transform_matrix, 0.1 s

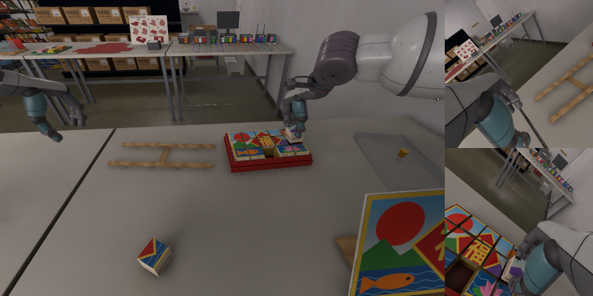R 681 -424 92, -12 -8 -99, 97 -22 -10, 39, tips 22 27 153, 30 87 155, 6 88 155. L 809 231 154, 0 0 -100, -88 48 0, 52, tips 21 -21 153, 30 -94 155, 5 -94 155. Base. Camera 267 -28 430, 73 -25 -63, -33 -94 0
right matrix: 0.208 0.970 -0.124 0.681 0.972 -0.219 -0.081 -0.424 -0.106 -0.104 -0.989 0.092; gripper: 0.039; thumb: 0.022 0.027 0.153; index: 0.030 0.087 0.155; middle: 0.006 0.088 0.155
left matrix: -0.476 -0.879 0.002 0.809 -0.879 0.476 -0.002 0.231 0.001 -0.003 -1.000 0.154; gripper: 0.052; thumb: 0.021 -0.021 0.153; index: 0.030 -0.094 0.155; middle: 0.005 -0.094 0.155
base: 0.000 0.000 0.000

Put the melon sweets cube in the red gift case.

right matrix: 0.203 0.971 -0.124 0.680 0.973 -0.214 -0.082 -0.425 -0.106 -0.104 -0.989 0.090; gripper: 0.024; thumb: 0.022 0.039 0.151; index: 0.029 0.079 0.153; middle: 0.006 0.084 0.154
left gripper: 0.053; thumb: 0.022 -0.022 0.153
